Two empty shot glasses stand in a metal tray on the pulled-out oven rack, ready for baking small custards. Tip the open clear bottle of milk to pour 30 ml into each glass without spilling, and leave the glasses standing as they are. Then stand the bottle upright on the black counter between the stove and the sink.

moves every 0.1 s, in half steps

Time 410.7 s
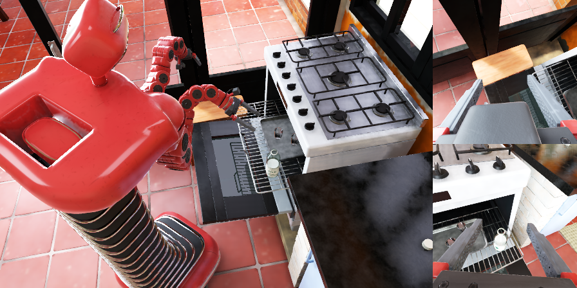C551 R521765490579556473468500405080e440758480 L444772609521587545598484485080e415733535

R501550497e503550501 L501550497e498552501
R501548497e503548501 L501548497e497550502
R498546497e503548501 L498546497e497550502
R498548497e503550501 L499546498e497550502
R499548498e502548503 L499546498e498550504
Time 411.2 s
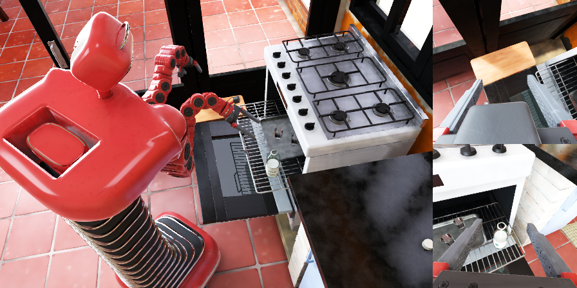C551 R521777489579556474468500405080e440769480 L444785609521587545598484485080e415744535

R500550500e502550503 L501548497e498552504
R501550497e504550502 L501548497e498552501
R501550497e503552501 L501548497e498554501
R501548497e504550502 L499548498e498552504
R499548498e504550502 L499546498e498552504
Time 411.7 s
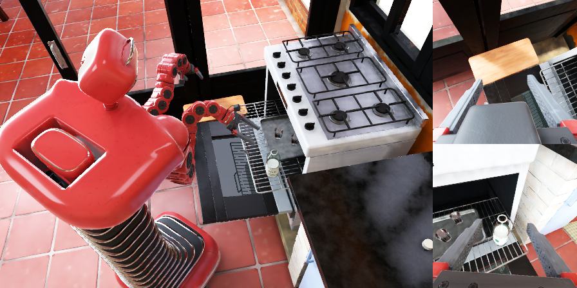C551 R521789490579556474468500405080e440781480 L444797609521587545598484485080e415756535

R499548498e503550501 L499548498e498552501
R499548498e503548501 L501546497e498550501
R501548497e503548501 L501548497e498550501
R501546497e503548501 L499546498e498548501
R499544498e504546502 L499544498e497548502
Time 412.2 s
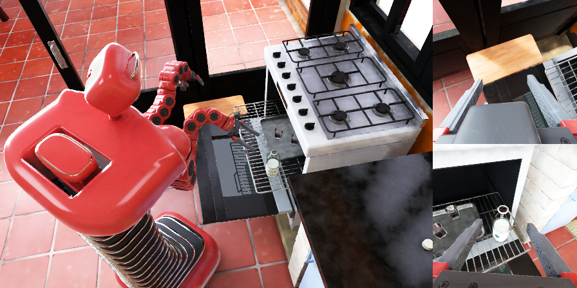C551 R521801489579556473468500405080e440792480 L444808609521587545598484485080e415767535

R499546498e502546503 L501544497e498548501
R499546498e502548503 L501544497e498550501
R501546497e502548503 L501544497e499550503
R501540497e503546505 L499540498e498546504
R499534498e503540505 L499534498e498540504
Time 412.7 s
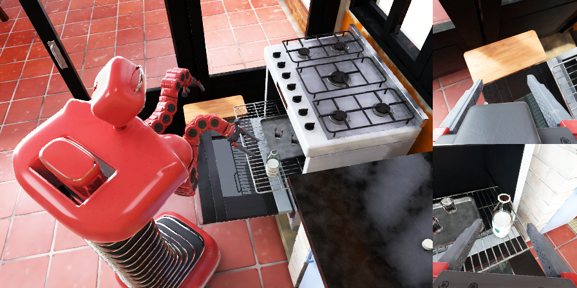C551 R521810490579556474468500405080e440803480 L444818609521587545598484485080e415778535

R499526498e505532504 L499526498e498532504
R499518498e504522502 L501518497
R501512497
hold
hold
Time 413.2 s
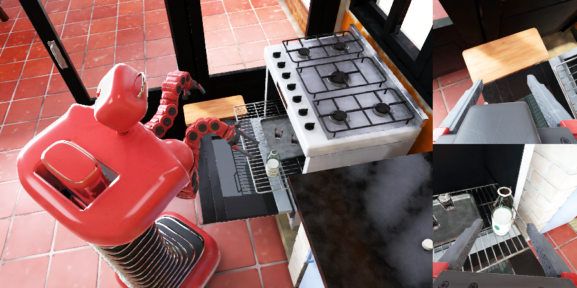C551 R521815489579556474468500405080e440808480 L444823609521587545598484485080e415782535

hold
R507504496
R515510493499500503500e504500500
R533522489e508498498
R547532486e513498495
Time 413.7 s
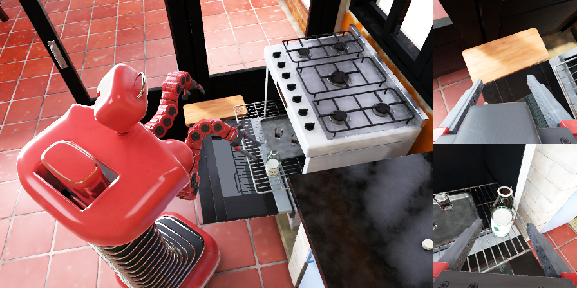C551 R525818488578557473468499405080e441808480 L444823609521587545598484485080e415782535

R561540482e525506487
R565544480503500501500e539516484
R563542481503498501500
R554542482
R548540483 L499498498
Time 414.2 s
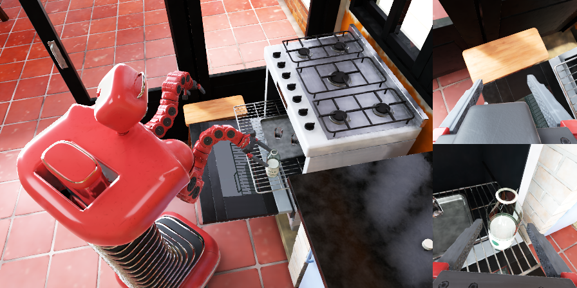C551 R538828484577557473467500406080e449811477 L444823609521587545598484485080e415782535

R544538483
R538534486
R534530487
R524522490
R516512492
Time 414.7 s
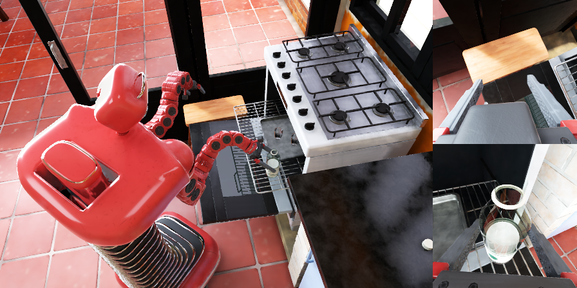C551 R546835482578557473468500405080e455815474 L444823609521587545598484485080e415783535

R507504496
R503500498
hold
R500498500500500500460
R499498498500500500460
R499498498500500500460
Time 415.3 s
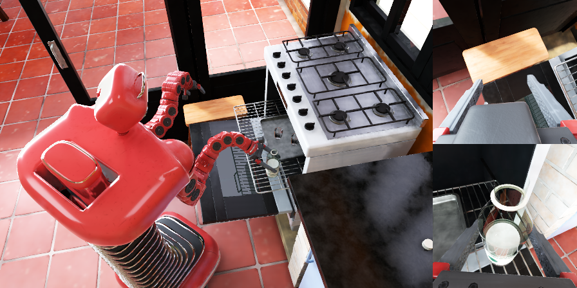C551 R547836482578557474468500405072e456815473 L444823609521587545598484485080e415783535

R499498498500500500460
R499498498500500500490
R499498498500500500490
R499498498501500502490
hold
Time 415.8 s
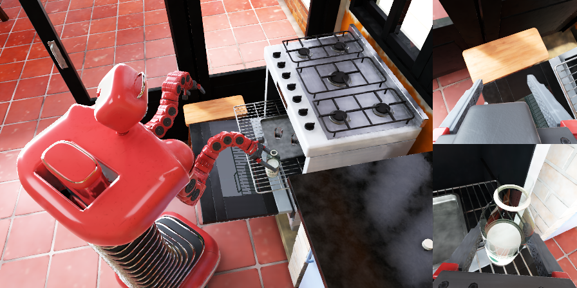C551 R547836482578557474468500405066e456815473 L444823609521587545598484485080e415783535

hold
hold
hold
hold
hold
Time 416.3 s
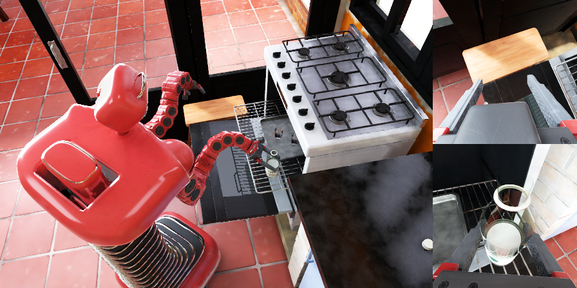C551 R547836482577558474468500405066e456815473 L444823609521587545598484485080e415783535

hold
R499496498
hold
hold
R499488498
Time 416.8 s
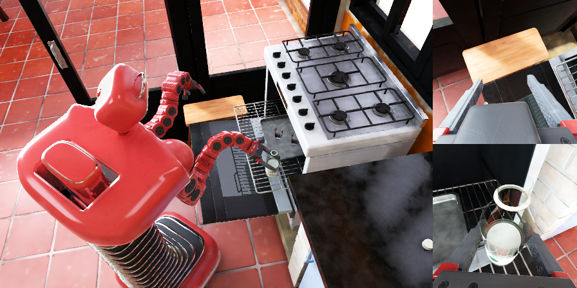C551 R547836481577558474468500405066e456815473 L444823609521587545598484485080e415783535

R499478498
R499462498
R501450497
R501450497
R499458498
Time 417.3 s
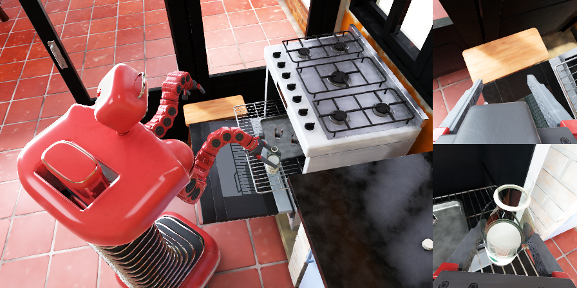C551 R547827481577558474468500405066e457811476 L444823609521587545598484485080e415783535

R497476499
R499488498499500498500
hold
hold
hold
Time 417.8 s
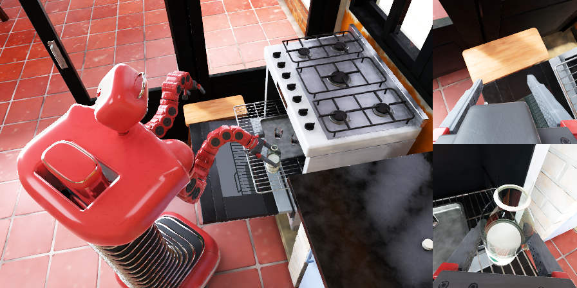C551 R547826481578557474468500405066e457810476 L444823609521587545598484485080e415783535

R497496507505500501500
R496496516510500501500
R496494533519498500500
R496494547526496501500
R495492561536496502500
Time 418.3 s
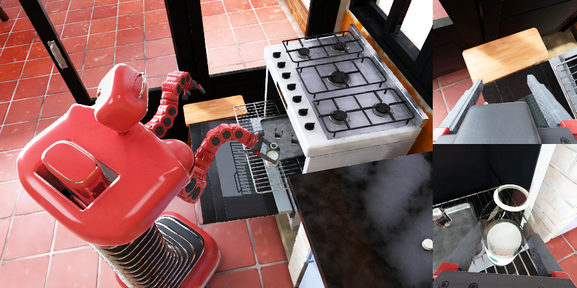C551 R546825486577560480469509405066e457808477 L444823609521587545598484485080e415783535

R492492572542494503500
R493490579543494502500
R493492581543494502500e491476508
R494494583544494504500e490480503
R494496583546492503500e493484500
